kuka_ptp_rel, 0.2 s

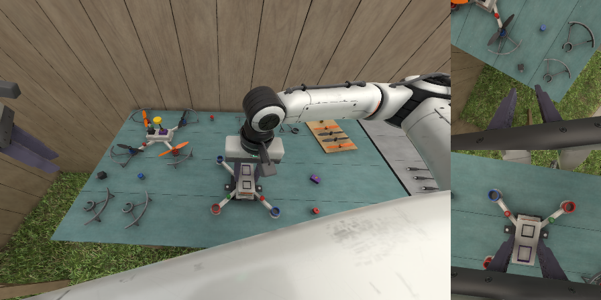R joints 80 40 -87 127 82 -92 -78, 333 -128 87, 0 0 -100, 27 96 0, 47. L joints 93 67 -87 93 92 -96 -41, 467 403 162, 0 0 -100, -92 -39 0, 42. Torso joints 354. Base. Camera 142 -17 514, 58 -14 -80, -23 -97 0

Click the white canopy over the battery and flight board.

R: PTP_REL {A1 -0.60, A2 -0.08, A3 -0.55, A4 -0.13, A5 -0.95, A6 0.47, A7 -0.01}
R: GRIP(36.8)
